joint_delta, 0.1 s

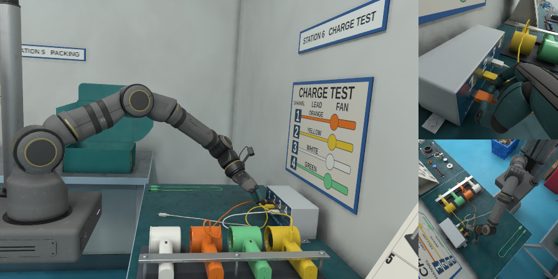R joints -27 56 -6 66 129 -55 -24, 654 104 39, 58 4 -81, 1 -100 -5, 5, tips 14 27 90, 15 51 91, 5 38 53. Torso joints 445. Base. Camera 345 -799 356, 15 98 -14, 99 -14 5

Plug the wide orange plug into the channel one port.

R501503501493501498496495t502513494i502487492m500500500 B500500500
